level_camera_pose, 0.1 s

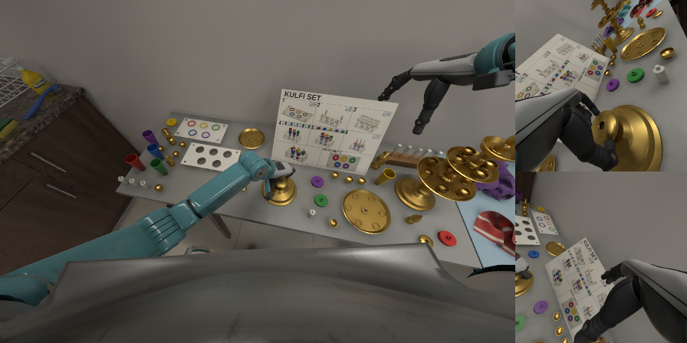R 331 267 326, 0 100 0, -25 0 97, 96, tips 15 -12 123, 21 106 124, 4 106 125. L 89 595 315, 3 100 4, -84 4 -54, 34, tips 16 -14 112, 15 -80 112, 6 -45 63. Base. Head -3 59. Camera 662, 0 85 52, 100 0 0
R583567332500600500475500597096t500500500i500500500m500500500 L522649329503600504416504446034t500500500i500500500m500500500 B500500500 E500500

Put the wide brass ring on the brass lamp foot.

L522649329503600504416504446019t503476495i504523492
